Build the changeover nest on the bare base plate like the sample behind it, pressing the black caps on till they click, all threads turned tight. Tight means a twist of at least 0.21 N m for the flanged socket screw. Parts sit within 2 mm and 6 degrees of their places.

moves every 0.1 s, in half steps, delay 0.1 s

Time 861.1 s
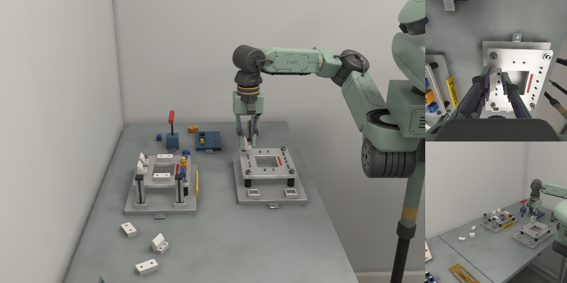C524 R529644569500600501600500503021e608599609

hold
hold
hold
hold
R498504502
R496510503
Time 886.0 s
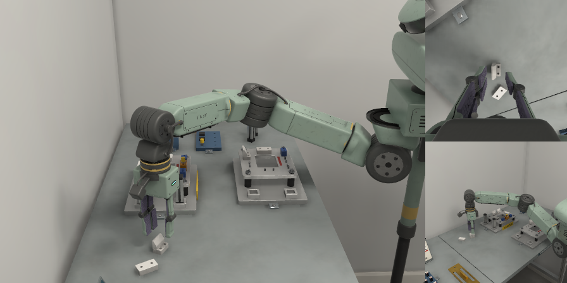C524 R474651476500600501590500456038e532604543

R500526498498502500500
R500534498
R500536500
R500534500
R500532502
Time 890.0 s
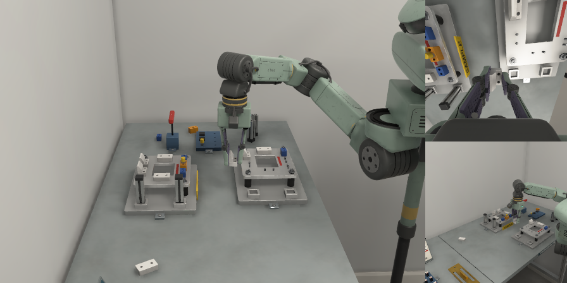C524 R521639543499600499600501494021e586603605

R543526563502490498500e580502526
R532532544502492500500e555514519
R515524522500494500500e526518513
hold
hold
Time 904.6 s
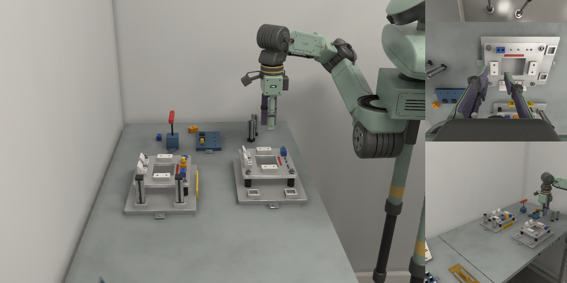C524 R546628580500600500502500400033e607596640

B502464500
B501468500
B501473500
B501479500
B501486500
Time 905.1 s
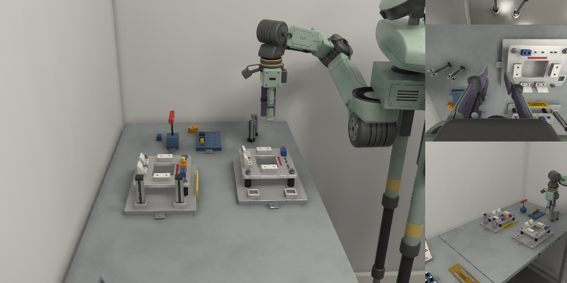C524 R547628596500600500502500400033e608596655

hold
hold
hold
hold
hold
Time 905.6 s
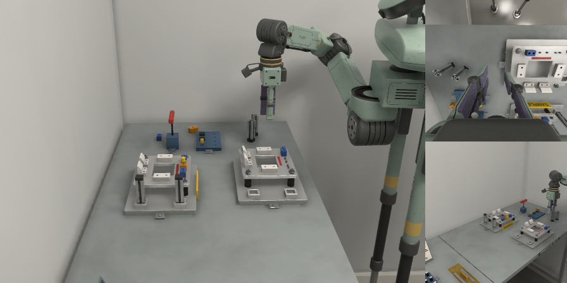C524 R547628597500600500502500400033e608596657

hold
R476494505500486500500
R451488513500470500500
R434490517500460500500
R432498517500460500500e452504490
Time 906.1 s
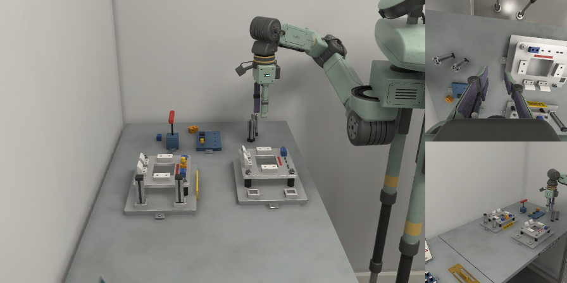C524 R539627599500600500519500402033e601598656

R432500517500460500500e464490487
R430500517500458500500e458496485
R430500519500458502500
R430500519500460502500
R430500517500460502500e461492481
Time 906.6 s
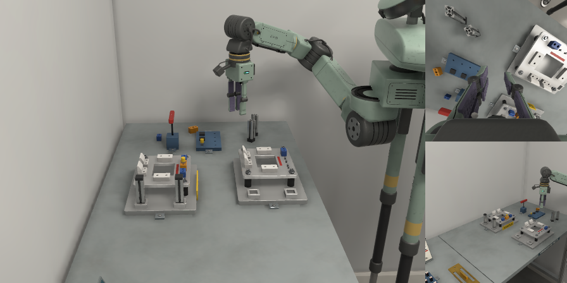C524 R521626604501600500552499415033e589599653

R430500517502458502500e465484478
R432500519502460502500e459496479
R430500517500460502500e451510480
R428500518500458502500
R428500518500458502500
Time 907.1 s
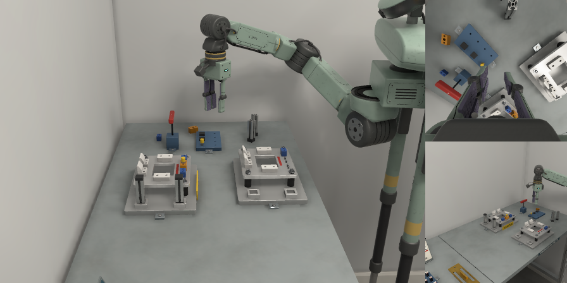C524 R503626608500600500579500439033e577598647

R430500519500458502500
R428500520500460500500
R430500517502460502500
R430500517502458502500
R430500517500458502500
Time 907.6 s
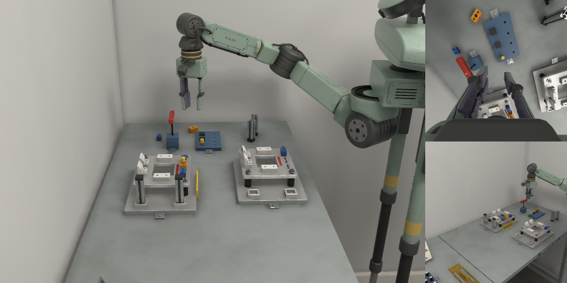C524 R485626613500600500596500472033e564600639

R430502519500460502500
R438512516500462502500
R449520513502466502500
R469516508500478502500
R486506504
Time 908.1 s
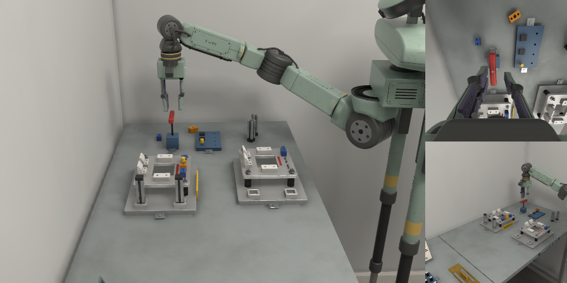C524 R471629617501600500600499502033e553602629

hold
hold
hold
hold
R500512500
R498524498
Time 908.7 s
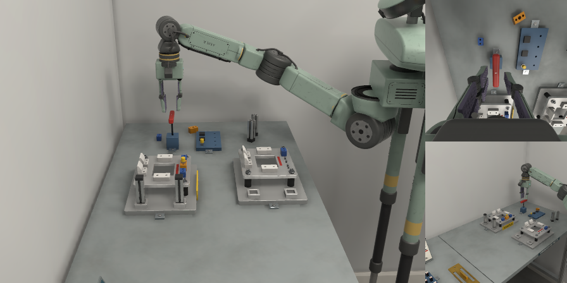C524 R470629617500600500600500502033e554602629

R498532500
R500532500
R500530500
R500528500
R500518500e505500505
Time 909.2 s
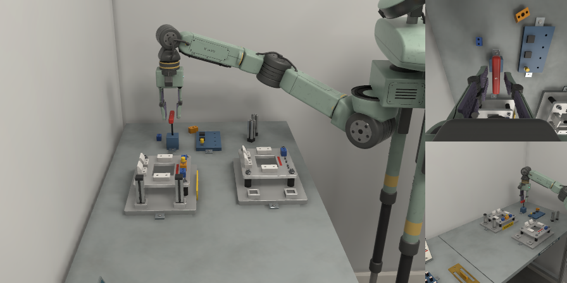C524 R470637617500600500600500502033e554606632

R500508500
hold
R500500500500500500467
hold
hold
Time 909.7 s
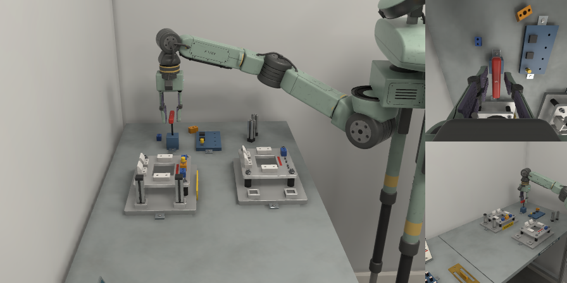C524 R470639617500600500600500502032e555606632

hold
hold
hold
hold
hold
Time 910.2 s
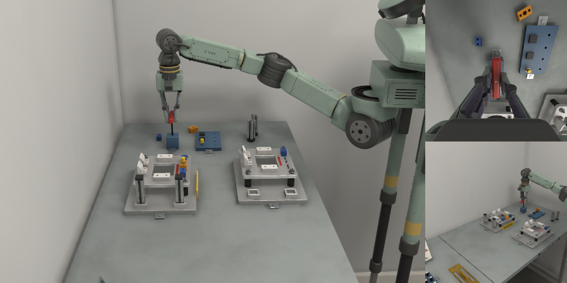C524 R470639617500600500600500502015e555606633

hold
hold
R500486500
R500472500
R500458498
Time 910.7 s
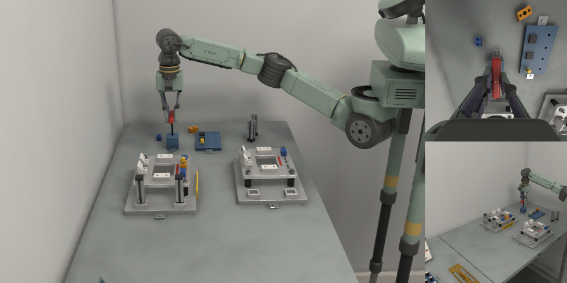C524 R470637617500600500600500502014e555604632

R500454498
R500454500
R500462500500494500500
R500478500500466500500
R500492500502434500500
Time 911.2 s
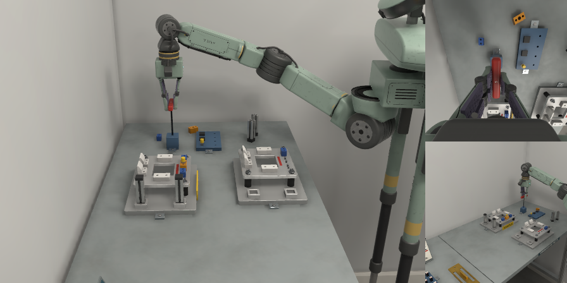C524 R470627617500600500600500506014e553599627

R500498502502416500500
R504496497500416500500
R519482487500432500500
R537468477500452500500
R552464467500460500500
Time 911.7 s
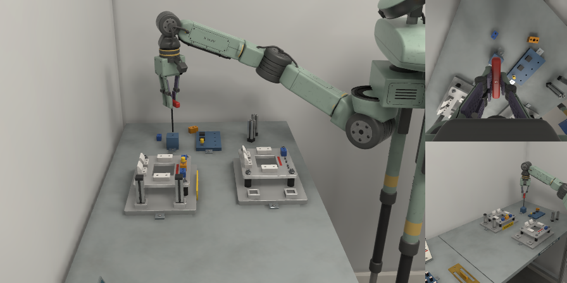C524 R473624615499600501576500565014e555598629

R561472462500460498500
R565486459500460498500e543484533
R569496457500460498500e545484534
R571500456498460498500e541492533
R571500454498460498500
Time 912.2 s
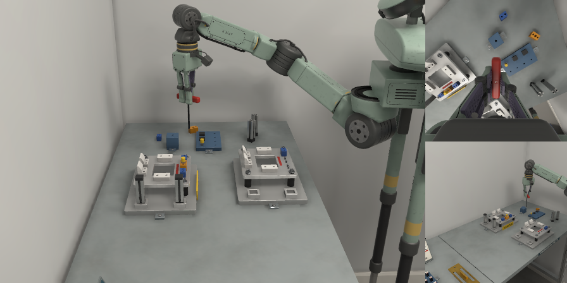C524 R489619605499600501549499587014e566595638

R569502455500460498500
R569500455500460498500
R569500457500460498500e533488518
R569500457498460498500e534482514
R569500455498460498500e528490512
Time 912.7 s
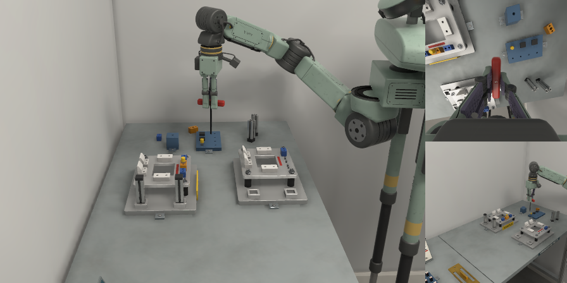C524 R506620594499600501515499599014e574594643

R569502455498460498500
R567502457500460498500
R565504457500462498500
R554512465500466498500
R541520474499472496500
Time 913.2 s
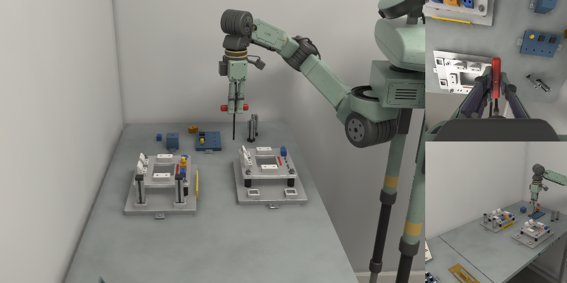C524 R523620583499600501480499598014e577596646

R522516487
R509506493498494498500
hold
hold
R498502502
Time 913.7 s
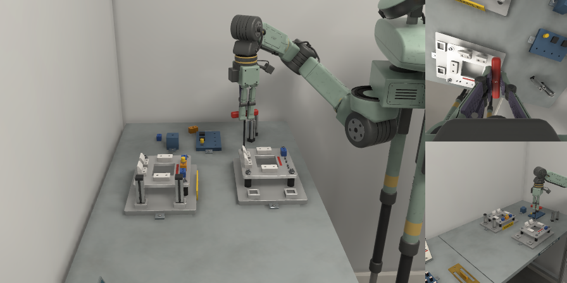C524 R527623580500600500470500595014e576598647

R498504502
R498506502
R500506500
R500508500
R500508500
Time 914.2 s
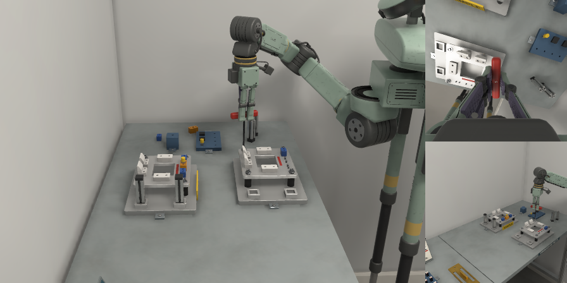C524 R527624581500600500470500595014e576599647

hold
hold
R500502500
hold
R500502500502508502500
R500502500502544500500e520472499
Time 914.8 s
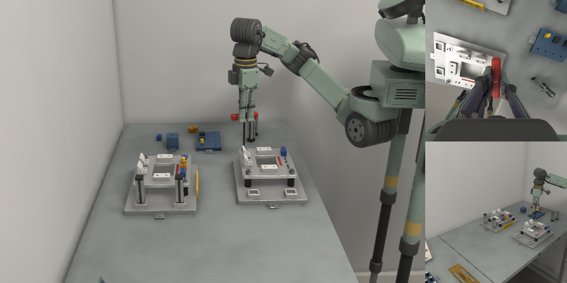C524 R527625580500600500472500596014e577599647

R498502500500582500500
R498502500500604500500e543442492
R500502500500610502500e533458492
R500502500502610502500e523470493
R500502500500608500500e508490497
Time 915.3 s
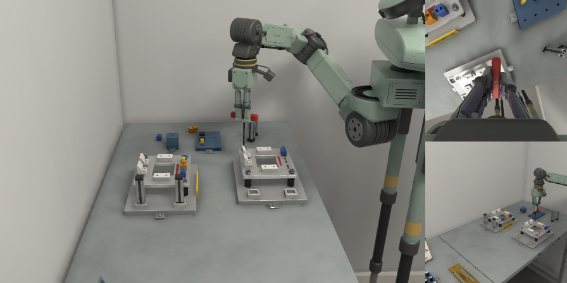C524 R527625580500600500554500584014e584589646

R498502502500608500500e502498500
R500502500500608500500e500502502
R500502500500608500500e500500500
R500502500500612502500e498504502
R500502500500610502500e496506503
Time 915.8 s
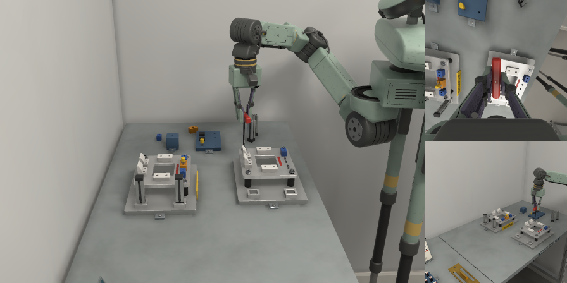C524 R527625581500600500600500503014e585588646

R500502500500610500500e498502500
R500502500500610500500e500500500
R500502500500610500500e498504502
R500502500500610500500e504496499
R500500500500612500500e506494499
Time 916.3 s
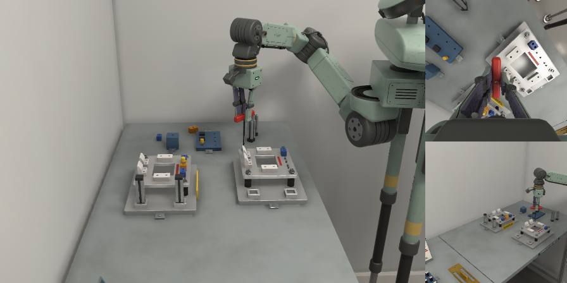C524 R527625581500600500558500419014e585588646

R500500500500610502500e502500500
R500500500500610502500e496506503
R498500500500612500500e500502502
R498500500500610500500e502498500
R500500500500612502500e500502500
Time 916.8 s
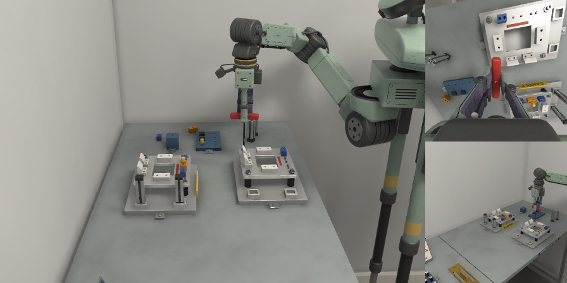C524 R527625581501600500465500406014e585588646

R500500500500608502500e498506502
R498500500500608502500e500500502
R498500500500610500500e502496500
R498500500500612502500e504494499
R500500500500604502500e510490497
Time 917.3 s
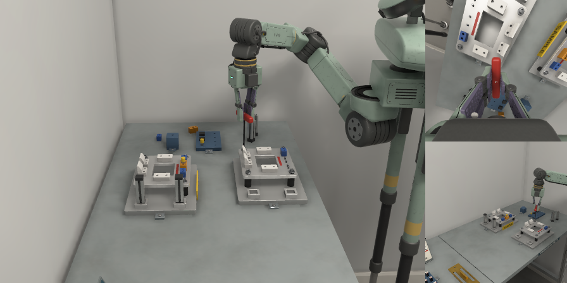C524 R527625581500600500403500476014e585588646

R500500500500566502500
hold
hold
R498500500
hold
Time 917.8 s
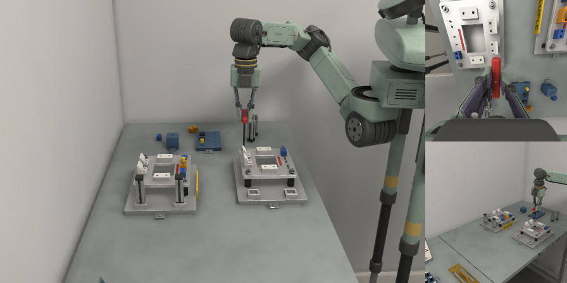C524 R527625581500600500400500505014e586587645

hold
R500494500500502502500
R500490500500498502500
R500488500500484502500
R500490500502464500500
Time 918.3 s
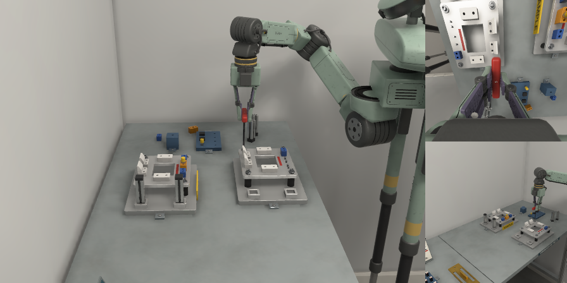C524 R527623581499600500400499501014e586586645

R500494500502436500500e467536506
R498498500500410500500
R500502500500394498500
R500502500502392498500e478528503
R500500500502392500500e500500500
